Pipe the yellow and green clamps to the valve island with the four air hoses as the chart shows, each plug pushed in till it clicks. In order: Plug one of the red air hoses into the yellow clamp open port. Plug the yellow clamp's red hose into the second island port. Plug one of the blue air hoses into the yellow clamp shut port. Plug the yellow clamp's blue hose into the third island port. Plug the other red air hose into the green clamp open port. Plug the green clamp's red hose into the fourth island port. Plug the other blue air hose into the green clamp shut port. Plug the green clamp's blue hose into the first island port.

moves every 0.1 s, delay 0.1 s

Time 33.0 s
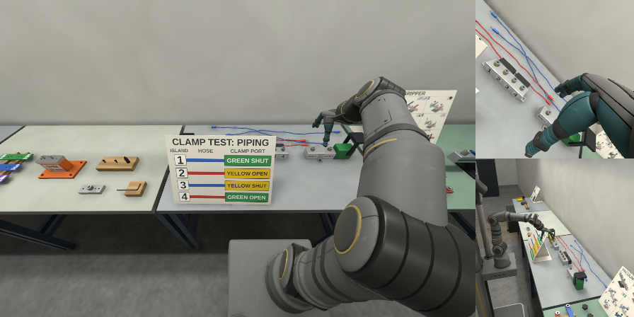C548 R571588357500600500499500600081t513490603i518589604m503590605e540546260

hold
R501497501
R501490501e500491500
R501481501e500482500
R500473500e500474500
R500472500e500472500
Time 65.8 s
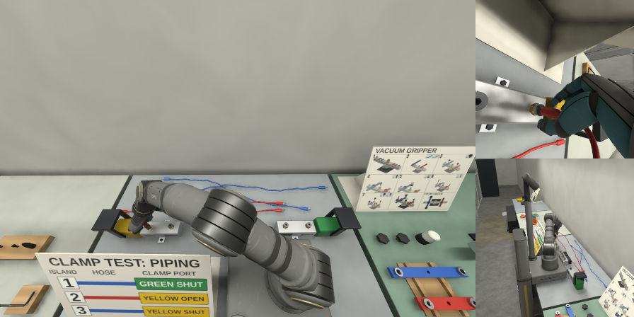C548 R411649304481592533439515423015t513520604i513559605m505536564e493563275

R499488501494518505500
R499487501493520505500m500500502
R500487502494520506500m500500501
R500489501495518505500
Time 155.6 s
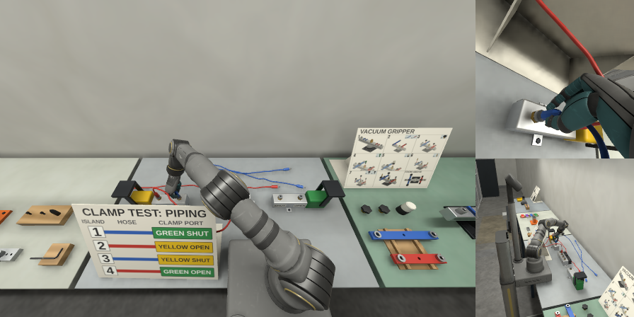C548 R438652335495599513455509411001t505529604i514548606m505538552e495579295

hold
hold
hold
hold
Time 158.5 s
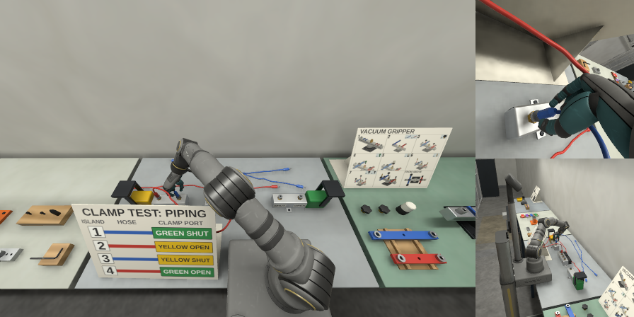C548 R437649336498600503423500436014t513521604i513558606m505537564e498574293

Rm500500499
hold
Rm501500499
Rm501500498
Rm500499498
Rm500499498
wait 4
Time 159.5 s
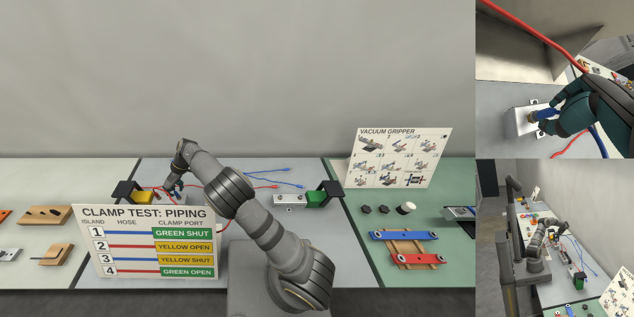C548 R437649336498600503423500436014t513521604i513558606m506537562e498574293

hold
Rm499500499
hold
Rm499500500
hold
Rm500500501
hold
R499498501
R497496501t500501501i500497500
Rt500504501i500494500
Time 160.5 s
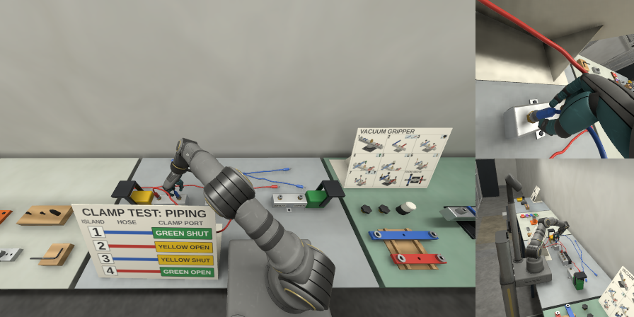C548 R437649336498600503423500436014t513521604i513557606m505536562e498574293

Rt500504500i500494500
R500498501t500506500i500493500
Rt500506500i501493500
Rt500505500i500499499
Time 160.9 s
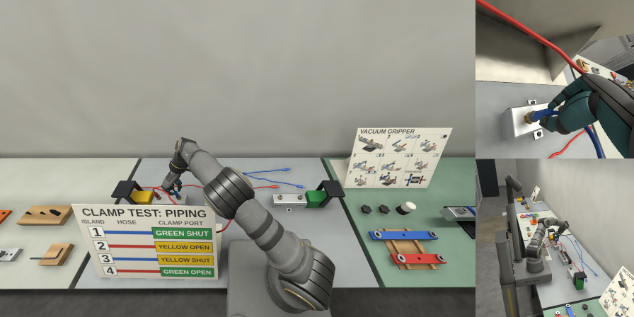C548 R436648336498600503423500436006t513526605i513552606m505536562e497574293

R501499501t500505500
Rt500506498i501490497
Rt501507497i502488497m500500499
R501500499
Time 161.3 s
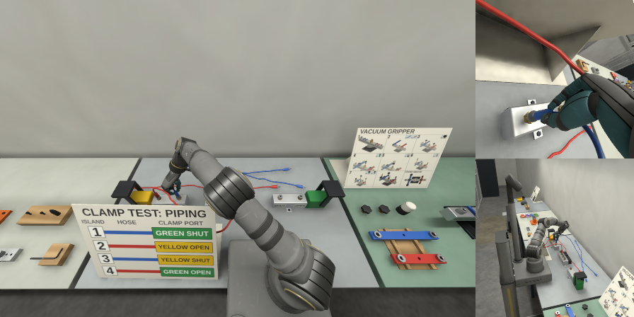C548 R436648336498600503423500436001t513529605i513550606m505536562e497574293

R502502499t500506498m500500498
R503502499
hold
hold
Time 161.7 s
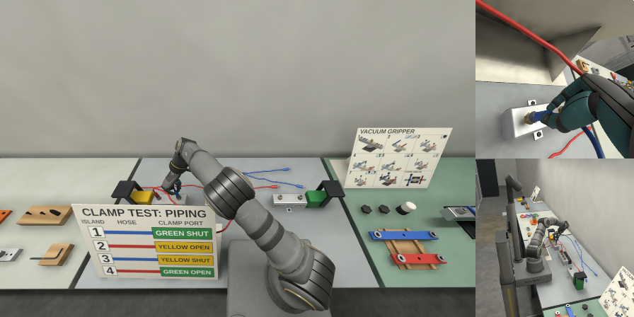C548 R436648335498600503424500436001t513528604i514548605m505536560e498574293

hold
hold
hold
hold
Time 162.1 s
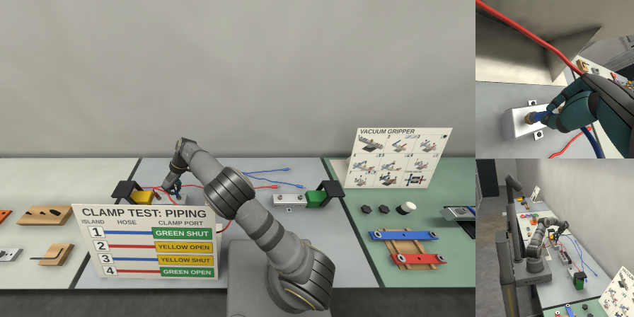C548 R437648335498600503424500436001t512528604i514547605m505536560e498574293

hold
R502501498
R503502497
R503503497
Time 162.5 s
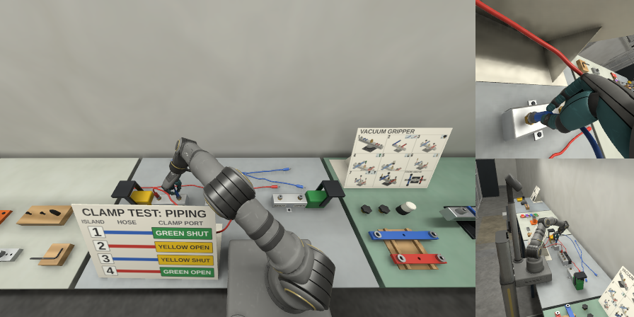C548 R437648335498600503424500436001t512528604i514547605m505536560e498574293

R502504498
hold
hold
Rt502509497i501491497
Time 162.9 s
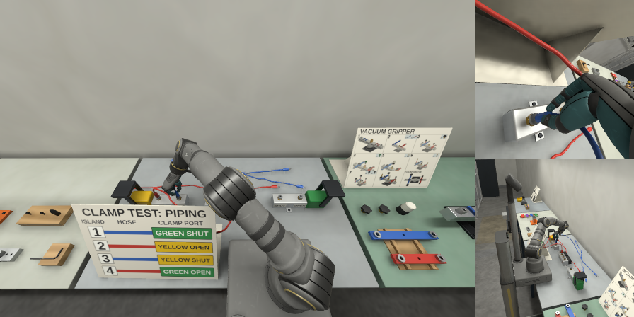C548 R437648335498600503423500436001t512528604i514546605m505536559e498573293

hold
hold
Rt502508498i501493498
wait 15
R501502499
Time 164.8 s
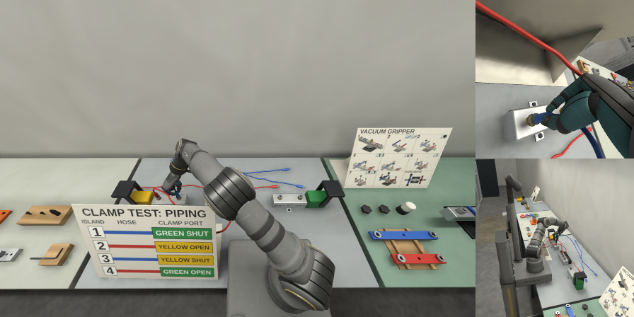C548 R437648335498600503424500436001t511527604i514546605m505536559e498573293

R500501498
R500502497
R500503498
R501505499
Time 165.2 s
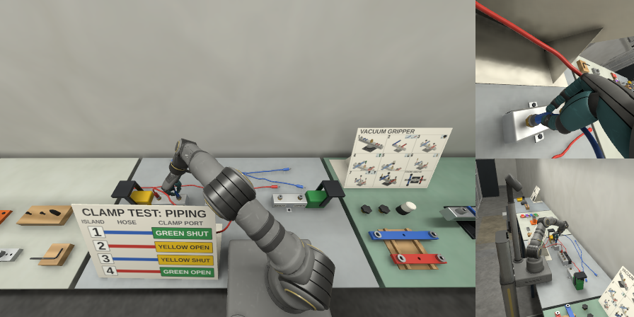C548 R437648334498600503423500436001t512527604i514545605m505536559e498573292

R501506499t502511498i502491497
Rt502512497i502490496m500500499
hold
Rt503514495i502488495
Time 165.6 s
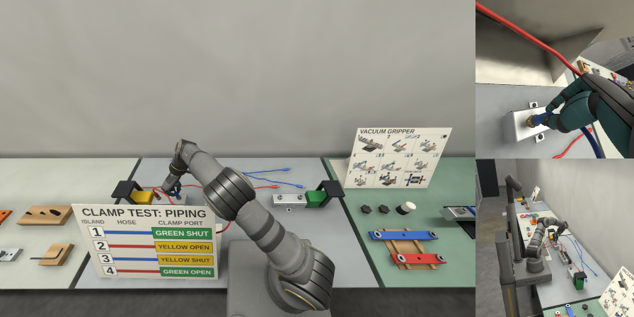C548 R437649334498600503423500436001t511527605i514545605m505536559e497573292

hold
Rt502509497i500495498
Rt502507498i499497499
hold
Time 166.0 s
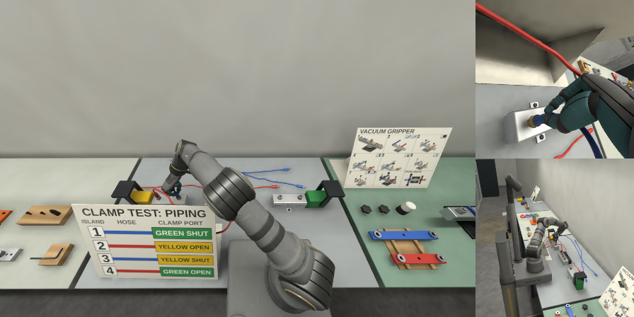C548 R437649334498600503424500436000t511529604i515541604m505537558e497573292

hold
Rt501509497i501496498
hold
Rt500510497i501494497
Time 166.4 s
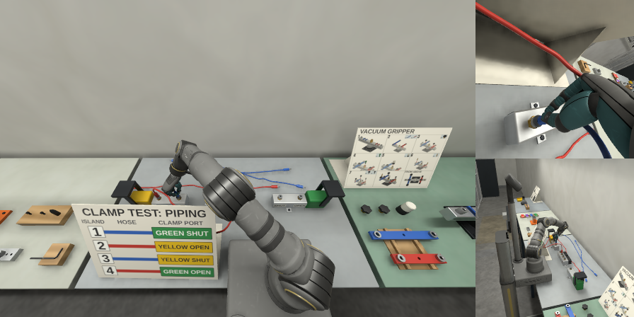C548 R437649334498600503424500436000t514531604i515540603m505536558e497573292

Rt500511497i501493497
Rt500512496i501492497
Rt500513495i502491496
Rt498501501i499503502m500500505
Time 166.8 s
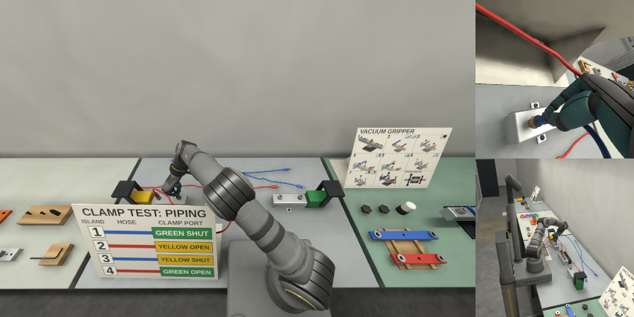C548 R437650334498600503424500436000t514532604i515540604m505536558e497573292

Rt499503501i499501501
Rt498503501i497499500
Rt498506500i499496499
Rt498507499
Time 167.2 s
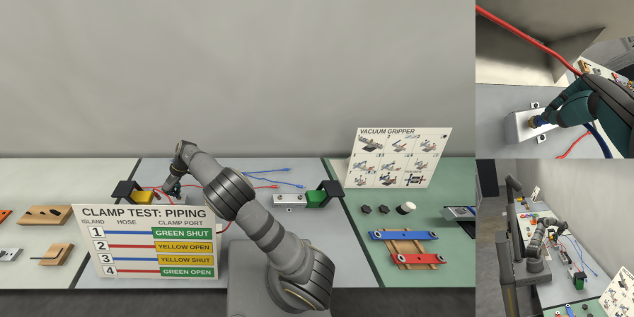C548 R437650334498600503424500436000t514532605i514542605m505536562e497573292

Rt498509499
Rt499517494i502487495m500500499
Rt501529485i505475486m500500497
Rt504540477i507465475
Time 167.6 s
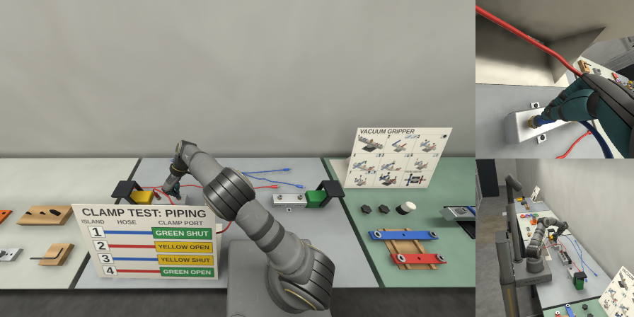C548 R437650334498600503423500436000t515534606i517541605m505537562e497573292

Rt504541477m500500497
hold
Rt504540478i507468477m500500498
R499499502t503529486i505478486m500500499
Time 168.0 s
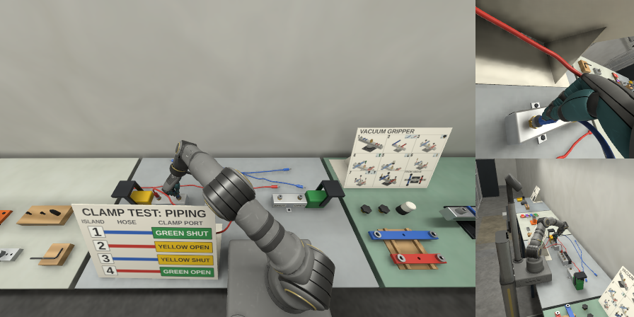C548 R437650334498600503424500436000t513534606i515540604m505537559e497573292

R499498502500501501500t500506496i500500498m500500502
R499499502501505501500t500489499i498518502m500500504
R499499502501511501500t499487499i498517501
R500500502502516501500t498487499
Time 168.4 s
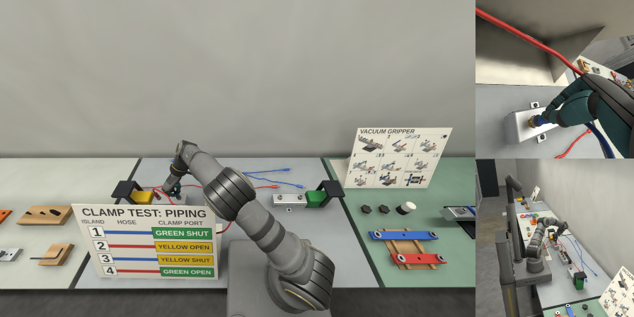C548 R437649334498600503422500438000t515531605i514549605m505537561e498573292

R501501502502520501500t498490499m500500502
R501501502502522501500t499497500
R501501502502523501500
R501501502502523500500m500500502
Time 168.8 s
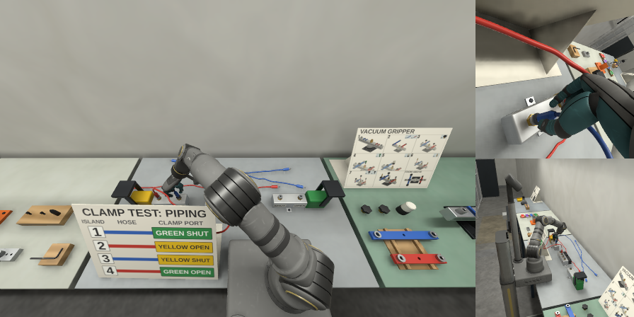C548 R437650334498600506410500457015t513520604i513558606m505537562e499569288

R501501502502523500500t500501500
R501501502502523501500
R502501502502523501500
R501501502502522501500
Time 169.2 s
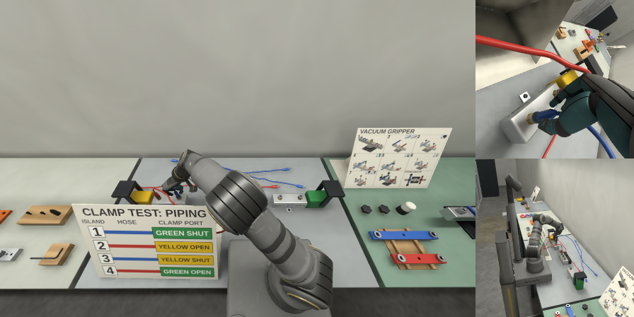C548 R437650335499600509402501482014t513521605i513558606m505537563e501564284

R501501503502521501500m500500501
R501501503502518500500
R501501503502514500500
R502501502501509500500
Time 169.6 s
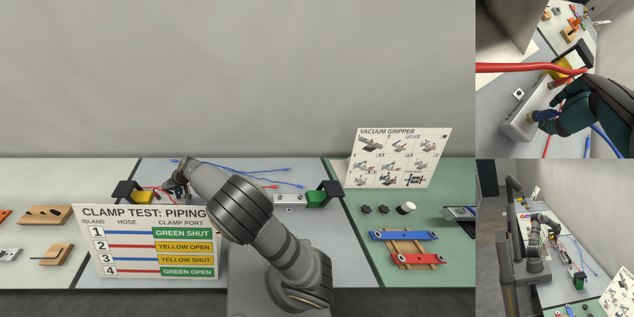C548 R437650335501599511400500505014t513521605i513558606m505537563e503562279

Rm500499500
hold
R501500501
hold
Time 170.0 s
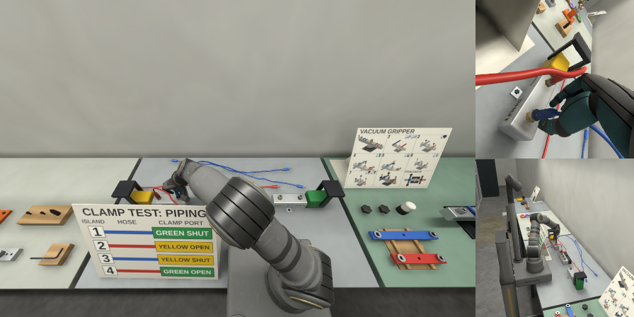C548 R437650335501599512401500511014t513521605i513558606m505536562e503561278

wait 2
Rm500501500
R501500502t500501500i500499500
hold
R501500503t500505500i500494500
Rt500505500
Rt500505500i501494500
